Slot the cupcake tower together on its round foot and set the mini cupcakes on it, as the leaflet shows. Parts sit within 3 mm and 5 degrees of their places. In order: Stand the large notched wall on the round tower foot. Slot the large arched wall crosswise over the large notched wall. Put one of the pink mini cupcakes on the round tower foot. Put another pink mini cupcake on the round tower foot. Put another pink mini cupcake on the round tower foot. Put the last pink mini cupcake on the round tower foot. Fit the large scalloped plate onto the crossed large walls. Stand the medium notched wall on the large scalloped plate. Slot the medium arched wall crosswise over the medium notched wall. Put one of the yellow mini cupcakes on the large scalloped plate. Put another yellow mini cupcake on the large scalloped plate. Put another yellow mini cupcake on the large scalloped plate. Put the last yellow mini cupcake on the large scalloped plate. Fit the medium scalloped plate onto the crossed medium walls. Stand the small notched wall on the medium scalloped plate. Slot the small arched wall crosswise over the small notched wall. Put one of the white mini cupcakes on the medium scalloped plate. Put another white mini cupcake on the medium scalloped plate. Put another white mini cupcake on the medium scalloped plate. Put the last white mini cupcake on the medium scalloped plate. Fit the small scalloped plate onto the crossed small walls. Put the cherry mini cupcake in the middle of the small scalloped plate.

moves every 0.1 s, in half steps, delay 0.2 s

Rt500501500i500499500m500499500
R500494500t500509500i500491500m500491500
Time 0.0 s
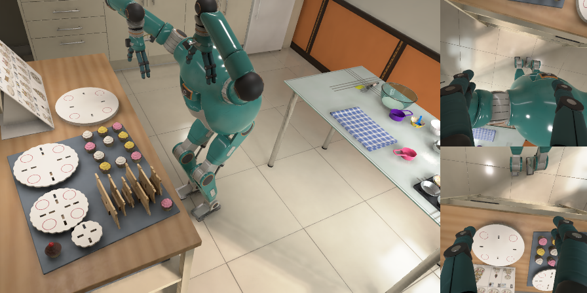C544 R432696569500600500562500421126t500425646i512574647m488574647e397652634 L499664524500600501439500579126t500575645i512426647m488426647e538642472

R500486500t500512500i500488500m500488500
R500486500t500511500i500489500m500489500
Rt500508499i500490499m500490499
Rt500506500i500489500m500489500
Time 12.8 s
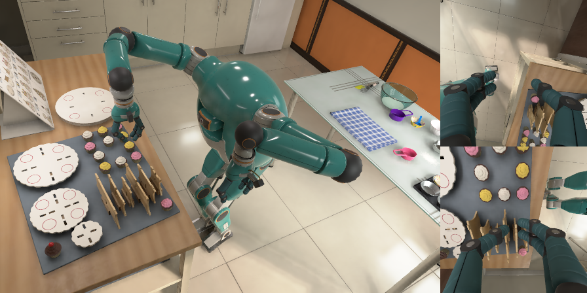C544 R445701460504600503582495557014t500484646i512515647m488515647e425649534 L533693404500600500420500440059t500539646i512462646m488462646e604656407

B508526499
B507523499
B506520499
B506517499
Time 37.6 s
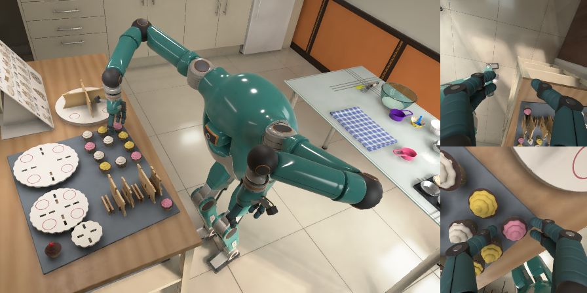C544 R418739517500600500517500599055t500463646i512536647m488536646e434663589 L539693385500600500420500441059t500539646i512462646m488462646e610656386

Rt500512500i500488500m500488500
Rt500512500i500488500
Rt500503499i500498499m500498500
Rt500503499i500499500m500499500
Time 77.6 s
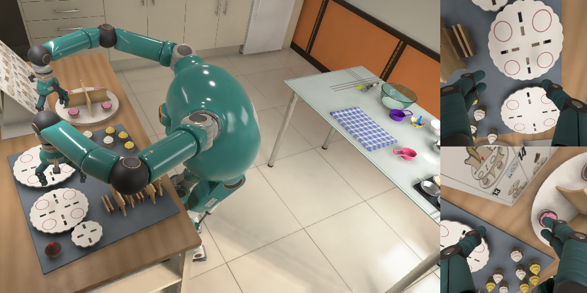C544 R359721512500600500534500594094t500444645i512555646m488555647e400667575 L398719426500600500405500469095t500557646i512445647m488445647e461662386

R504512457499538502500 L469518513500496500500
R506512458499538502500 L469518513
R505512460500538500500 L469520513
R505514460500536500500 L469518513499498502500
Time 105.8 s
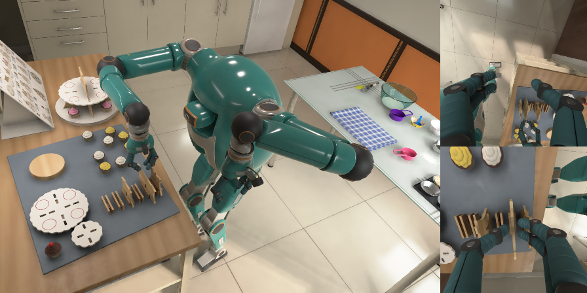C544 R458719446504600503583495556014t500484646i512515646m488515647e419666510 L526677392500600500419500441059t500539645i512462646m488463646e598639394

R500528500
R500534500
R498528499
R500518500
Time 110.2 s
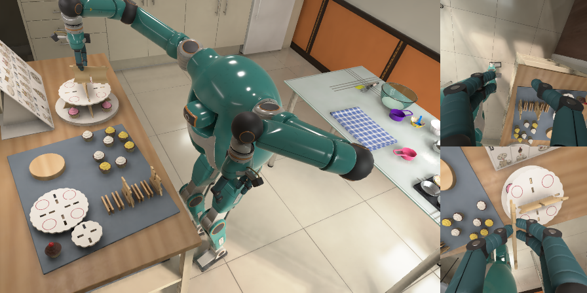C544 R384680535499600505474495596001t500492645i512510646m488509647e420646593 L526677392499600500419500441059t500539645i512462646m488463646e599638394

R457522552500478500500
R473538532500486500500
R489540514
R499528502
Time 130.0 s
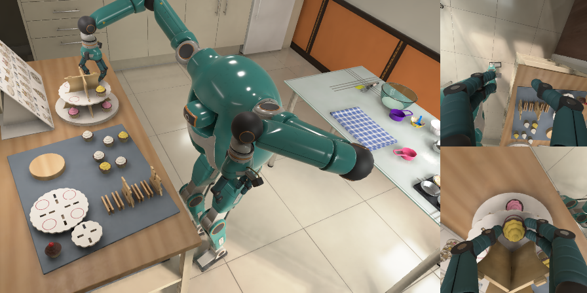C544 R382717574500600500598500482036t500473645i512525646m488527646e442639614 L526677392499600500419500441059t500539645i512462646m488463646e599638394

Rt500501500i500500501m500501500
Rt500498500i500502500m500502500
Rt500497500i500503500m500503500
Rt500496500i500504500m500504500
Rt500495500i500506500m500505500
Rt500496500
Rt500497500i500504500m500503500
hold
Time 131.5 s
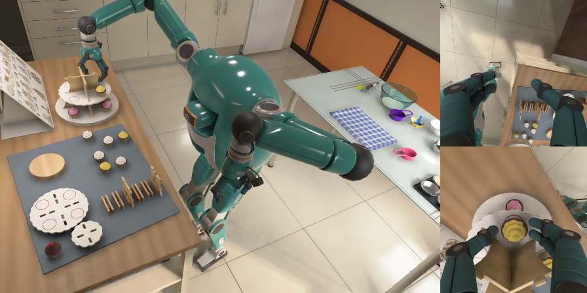C544 R382717574500600500598500482051t500465645i512533646m488534646e442639614 L526677392499600500419500441059t500539645i512462646m488463646e599638394

R511408483t500498500i500503500m500502500
R526422459
R544454435m500502500
R553488417
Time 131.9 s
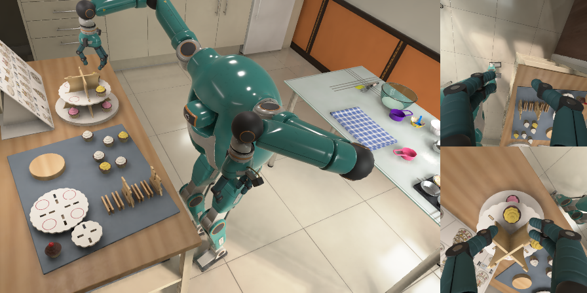C544 R384699571499600500598501482053t500464645i512534646m488534646e444637616 L526677392499600500419500441059t500539645i512462646m488463646e599638394

R557514409
R557528409
R558530411
R558532411
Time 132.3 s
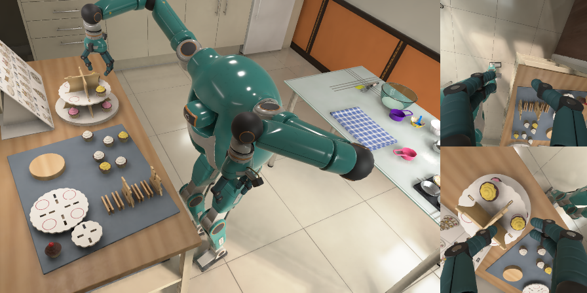C544 R395697553499600501598501483055t500463645i512536646m488536646e441638614 L526677392500600500419500441059t500539645i512462646m488463646e599638394

R557532412
R558532411
R558532411e440534440
R557532412e442530432
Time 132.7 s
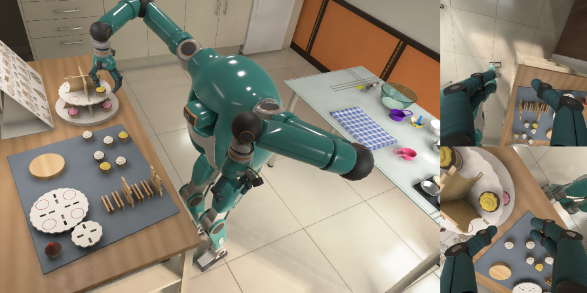C544 R408704534499600501598501483055t500463645i512536646m488536646e431644607 L526677392500600500419500441059t500539645i512462646m488463646e599638394

R557534412e443536422
R552544418
R546556429
R535568448498500499500
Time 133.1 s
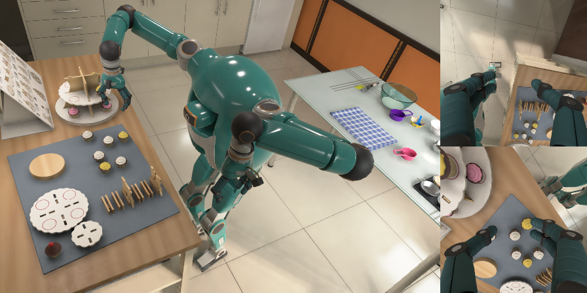C544 R420711515499600501598501483055t500463645i512536646m488536646e418652592 L526677392499600500419500441059t500539645i512462646m488463646e599638394

R522570467
R511564483
R504552493
R501530498
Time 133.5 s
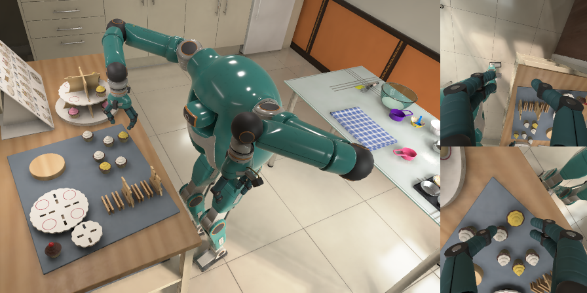C544 R427725505500600501598500483055t500463645i512536646m488536646e411662579 L526677392500600500419500441059t500539645i512462646m488463646e599638394

hold
R500500500
R500500500
R500504500
R500518500
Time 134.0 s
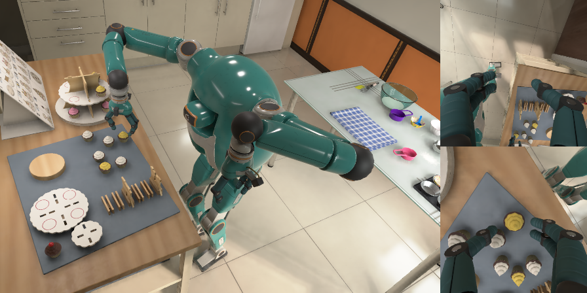C544 R427731505500600500598500483055t500463645i512536646m488536646e411666578 L526677392499600500419500441059t500539645i512462646m488463646e599638394

R500532500
R502538501
R500534500
R500522500
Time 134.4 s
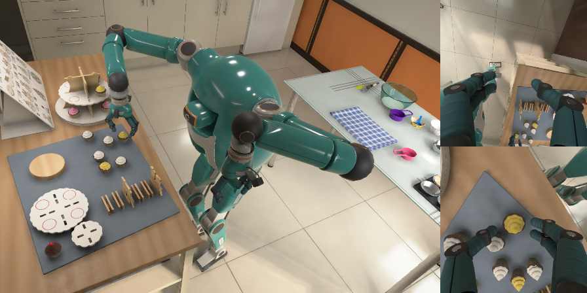C544 R427734505500600500598500483055t500463645i512536646m488536646e410668577 L526677392499600500419500441059t500539645i512462646m488463646e599638394

hold
hold
Rt500504500i500496500m500496500
Rt500512500i500488500m500488500
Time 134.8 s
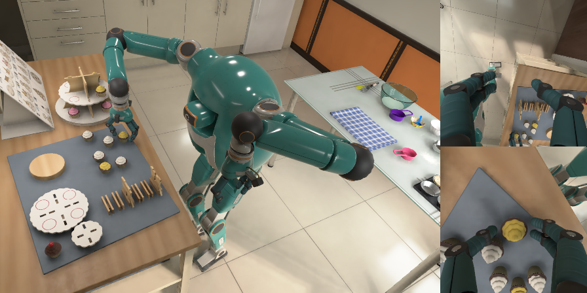C544 R427739505500600500598500483055t500463645i512536646m488536646e411671577 L526677392499600500419500441059t500539645i512462646m488463646e599638394

Rm500488500
Rt500501500i500499500m500499500
Rt500501500i500501500m500499500
Rt500504499i500499500m500497499
Ri500497500
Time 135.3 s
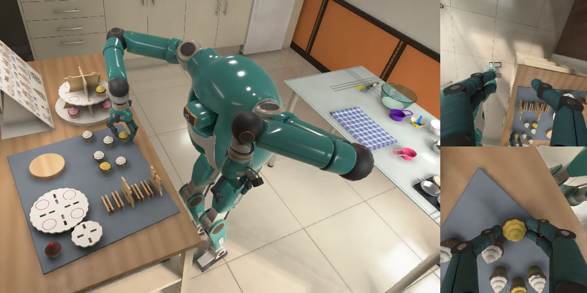C544 R427739505500600500598500483039t500471646i512528646m488528647e411671577 L526677392499600500419500441059t500539645i512462646m488463646e599638394

hold
Rt500502500
hold
hold
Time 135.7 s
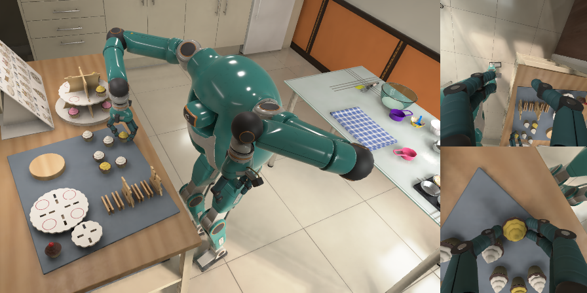C544 R427739505500600500598500483038t500472645i512528647m488528647e411671577 L526677392499600500419500441059t500539645i512462646m488463646e599638394

R497474503
R495450506500498500500
R488442518500484500500
R480448530500470500500
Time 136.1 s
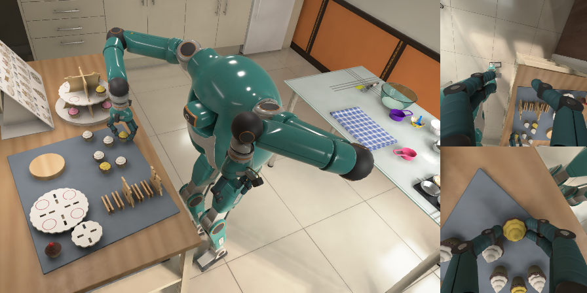C544 R427737505500600500598500483038t500472646i512527647m488527646e411670578 L526677392500600500419500441059t500539645i512462646m488463646e599638394

R474450541500464500500
R470450543500462500500
R470450543500460500500
R471452541500462500500
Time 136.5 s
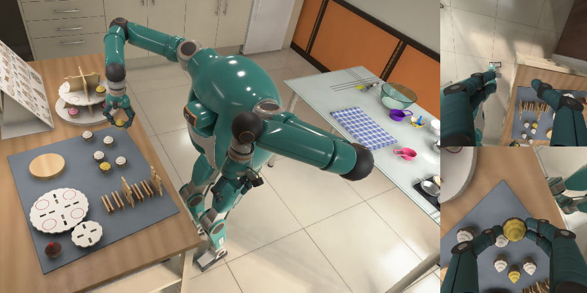C544 R423726511500600500600500501038t500472646i512527647m488527646e413662585 L526677392499600500419500441059t500539645i512462646m488463646e599638394

R468452541502462501500
R466454542502460501500
R464456540501460498500
R462456539501462498500
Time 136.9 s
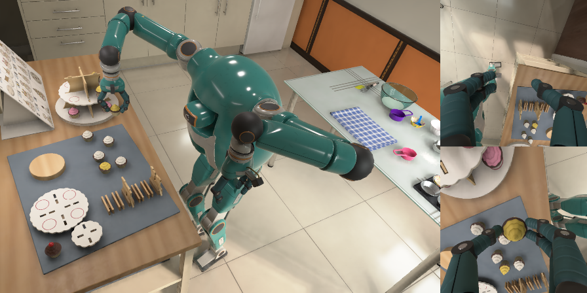C544 R416715520500600500596501529037t500472646i512527647m488527646e419654595 L526677392499600500419500441059t500539645i512462646m488463646e599638394

R454454543500462500500
R445450548502462501500
R433446553502460501500
R423446553500460500500t500503499i500498499
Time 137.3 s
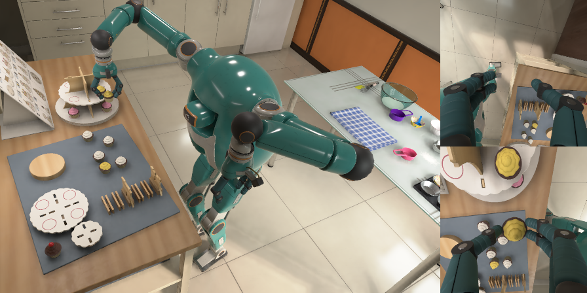C544 R408705529500600500584500555037t500472646i512527647m488527646e425648602 L526677392499600500419500441059t500539645i512462646m488463646e599638394

R417448553500462500500
R414450554502462501500
R414452551502460501500e493496489
R412454549502460501500
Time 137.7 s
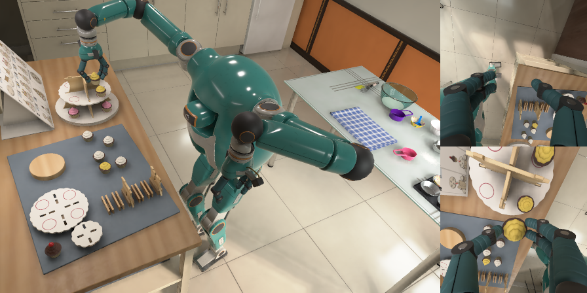C544 R392694540501600500565500576037t500473645i512526646m488527646e429645605 L526677392499600500419500441059t500539645i512462646m488463646e599638394

R412454549500462503500
R416462548502462501500
R427480541502462501500
R439504533502466501500
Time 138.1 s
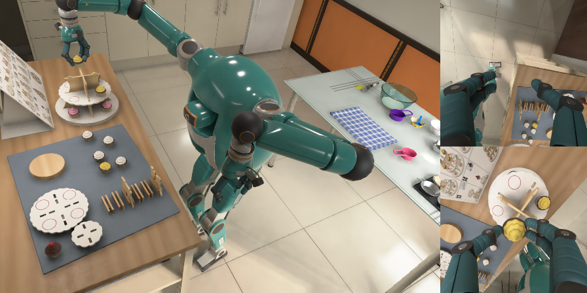C544 R373684551501600499540500591036t500473645i512526646m488527646e425646601 L526677392499600500419500441059t500539645i512462646m488463646e599638394

R456534525502478501500
R468560517
R481576510
R492582504
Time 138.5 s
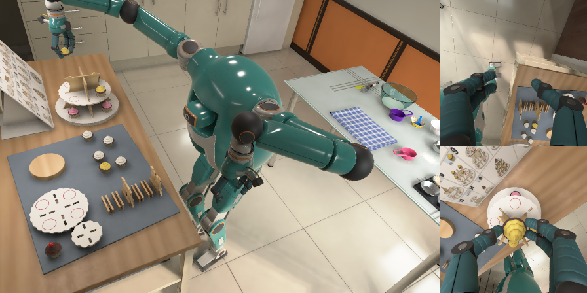C544 R361682558501600499520500598036t500473645i512526646m488527646e421648596 L526677392499600500419500441059t500539645i512462646m488463646e599638394

R499582502
R500580500
R501572498
R501560498
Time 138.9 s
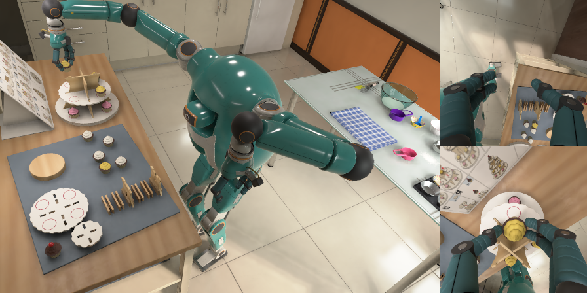C544 R358701560501600500518500598036t500473645i512526646m488527646e421652598 L526677392499600500419500441059t500539645i512462646m488463646e599638394

R500534500
hold
R500500500
hold
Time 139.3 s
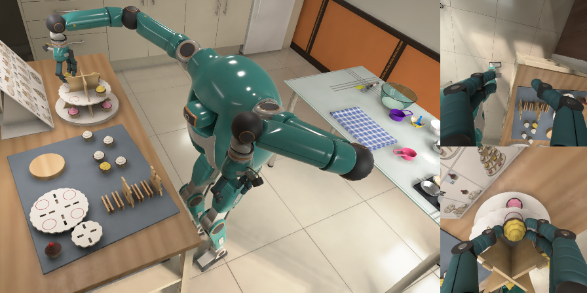C544 R358713560501600500518500598036t500473645i512526646m488527646e422655599 L526677392499600500419500441059t500539645i512462646m488463646e599638394

R500502500
R498508499
R498514499
R498516499
R500514500
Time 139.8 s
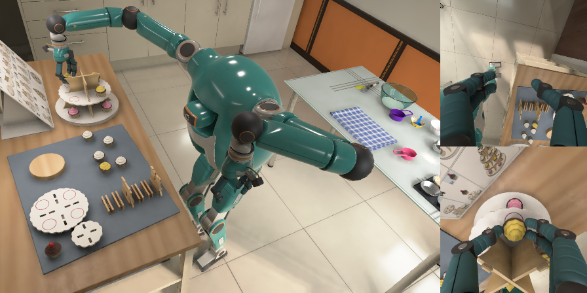C544 R357714560501600500518500598036t500473645i512526646m488527646e421656599 L526677392499600500419500441059t500539645i512462646m488463646e599638394

R500510500
hold
hold
Rt500501500i500499500m500498500
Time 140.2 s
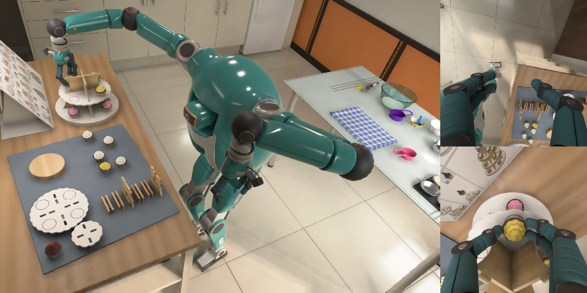C544 R357717560501600500518500598036t500473645i512526646m488527646e421657599 L526677392499600500419500441059t500539645i512462646m488463646e599638394

Rm500499500
Rt500499500i500501500m500501500
Rt500498500i500502500m500503500
Rt500496500i500504500m500504500
Rt500495500i500505500m500505500
Rt500494500i500505500m500504500
Rm500503500
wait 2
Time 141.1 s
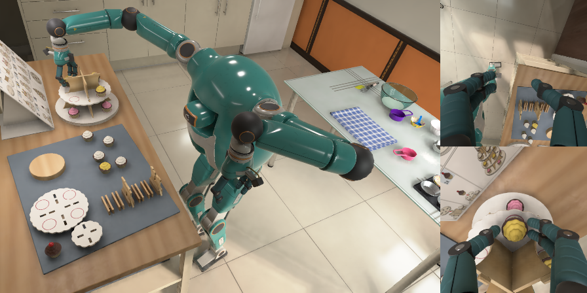C544 R357717560501600500518500598047t500468645i512531646m488532646e421657599 L526677392499600500419500441059t500539645i512462646m488463646e599638394

Ri500501500m500501500
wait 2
R500472500
R500440500
R501412498
R505402494500498500500t500497500i500503500m500502500
